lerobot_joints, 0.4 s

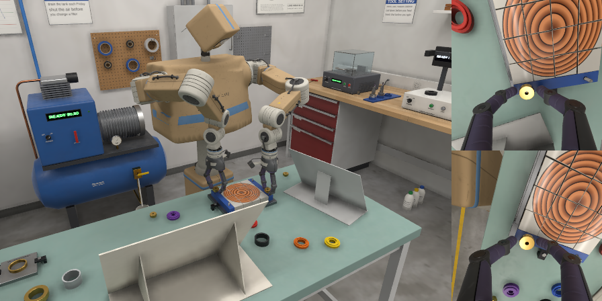R joints 105 -6 -131 125 -47 -10 -159, 225 -111 57, 0 0 -100, 98 19 0, 33, tips 0 -25 146, 0 24 147. L joints 86 -4 -105 79 -75 -2 157, 360 49 57, 0 0 -100, -96 27 0, 33, tips 0 25 146, 0 -24 147. Torso joints 614. Base. Camera 1143 -739 728, -73 54 -41, 60 80 -1
{"right_j1.pos": 104.6, "right_j2.pos": -5.6, "right_j3.pos": -130.7, "right_j4.pos": 125.3, "right_j5.pos": -46.9, "right_j6.pos": -10.1, "right_j7.pos": -159.4, "right_grip.pos": 26, "right_thumb_x.pos": 0.0, "right_thumb_y.pos": -25.2, "right_thumb_z.pos": 146.4, "right_index_x.pos": 0.0, "right_index_y.pos": 24.3, "right_index_z.pos": 146.8, "left_j1.pos": 85.7, "left_j2.pos": -3.5, "left_j3.pos": -104.9, "left_j4.pos": 79.0, "left_j5.pos": -74.8, "left_j6.pos": -1.6, "left_j7.pos": 156.9, "left_grip.pos": 26, "left_thumb_x.pos": 0.0, "left_thumb_y.pos": 25.1, "left_thumb_z.pos": 145.5, "left_index_x.pos": 0.0, "left_index_y.pos": -24.2, "left_index_z.pos": 146.7, "t1.pos": 614.2, "forward.pos": 0.0, "left.pos": 0.0, "turn_left.pos": 0.0}

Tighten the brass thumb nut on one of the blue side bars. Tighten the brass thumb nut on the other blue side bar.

{"right_j1.pos": 104.6, "right_j2.pos": -5.6, "right_j3.pos": -130.7, "right_j4.pos": 125.3, "right_j5.pos": -46.9, "right_j6.pos": -10.1, "right_j7.pos": -159.4, "right_grip.pos": 6, "right_thumb_x.pos": 0.0, "right_thumb_y.pos": -16.3, "right_thumb_z.pos": 146.4, "right_index_x.pos": 0.0, "right_index_y.pos": 17.4, "right_index_z.pos": 146.8, "left_j1.pos": 85.7, "left_j2.pos": -3.5, "left_j3.pos": -104.9, "left_j4.pos": 79.0, "left_j5.pos": -74.8, "left_j6.pos": -1.7, "left_j7.pos": 156.9, "left_grip.pos": 16, "left_thumb_x.pos": 0.0, "left_thumb_y.pos": 18.2, "left_thumb_z.pos": 146.1, "left_index_x.pos": 0.0, "left_index_y.pos": -17.2, "left_index_z.pos": 146.7, "t1.pos": 614.2, "forward.pos": 0.0, "left.pos": -0.1, "turn_left.pos": 0.0}
